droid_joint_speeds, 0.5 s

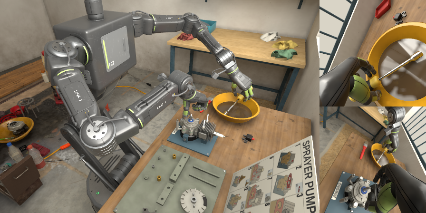R joints 64 30 -68 106 72 -67 -4, 441 1 951, 1 -1 -100, 30 95 -1, 15, tips 17 26 106, 17 68 108, 6 44 74, -10 40 66, -22 39 59. L joints 83 54 -104 88 50 -41 29, 594 324 882, 12 28 -95, -93 37 -1, 42, tips 15 -19 124, 23 -75 126, 6 -75 125, -10 -40 66, -22 -39 60. Torso joints 447. Base. Camera 627 -635 1476, -37 71 -60, 89 45 -2

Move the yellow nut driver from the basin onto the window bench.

[0.00, 0.00, 0.00, 0.00, 0.00, 0.00, 0.00, 0.84, 0.000, 0.000, 0.000, 0.000, 0.000, 0.000, 0.000, 0.000, 0.000, 0.000, 0.000, 0.000, 0.000, 0.000, 0.000, 0.00, 0.00, 0.00, 0.00, 0.00, 0.00, 0.00, 0.70, 0.001, -0.013, -0.001, 0.000, 0.015, 0.000, 0.000, 0.013, 0.000, 0.000, 0.000, 0.000, 0.000, 0.000, 0.000, 0.000, 0.000, 0.000, 0.000]
